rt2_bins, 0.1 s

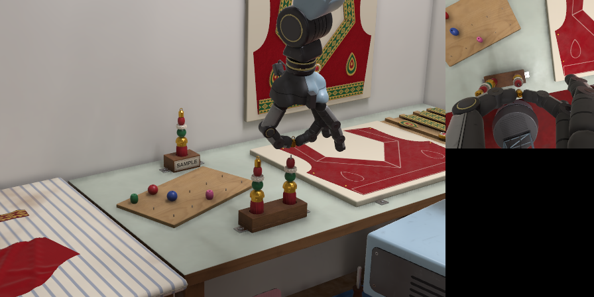R 723 -223 171, 18 -12 -98, -34 -94 6, 9, tips 0 -18 158, 30 97 175, 0 14 160, -30 97 175. Camera -307 873 696, 71 -62 -34, -66 -76 0

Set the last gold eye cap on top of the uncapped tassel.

0 129 128 127 128 128 128 255 128 128 128 128 128 128 128 128 128 128 128 128
